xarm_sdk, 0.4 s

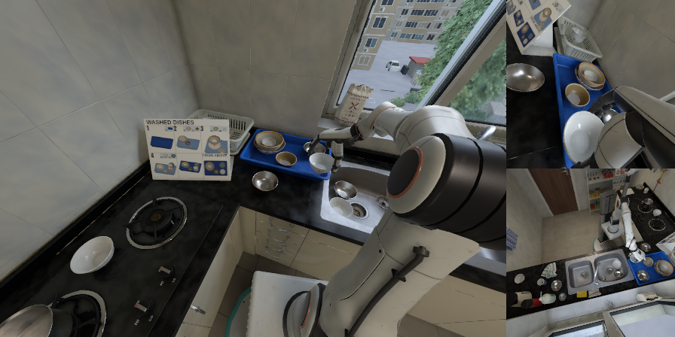R 625 -74 962, -2 -1 -100, 80 60 -2, 109, tips 22 2 177, 34 132 178, 9 132 178, -15 61 80, -31 60 72. Base. Camera 22 166 1480, 70 9 -71, 13 -99 0
arm.set_servo_cartesian([625.0, -73.5, 962.2, -178.9, -0.4, 127.0])
arm.set_gripper_position(679)
arm.move_thumb(21.6, 1.6, 177.0)
arm.move_index(33.5, 131.9, 178.5)
arm.move_middle(8.9, 131.6, 178.2)
arm.move_ring(-14.7, 60.6, 79.6)
arm.move_little(-31.5, 59.7, 72.4)
base.move(0.0, 0.0, 0.0)

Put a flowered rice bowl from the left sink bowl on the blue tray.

arm.set_servo_cartesian([688.9, -48.4, 944.9, -180.0, 0.0, 126.9])
arm.set_gripper_position(587)
arm.move_thumb(22.3, 15.6, 177.8)
arm.move_index(32.8, 124.5, 179.3)
arm.move_middle(9.0, 123.3, 177.9)
arm.move_ring(-14.8, 60.3, 79.4)
arm.move_little(-30.9, 59.7, 72.4)
base.move(-0.2, -0.1, 0.0)
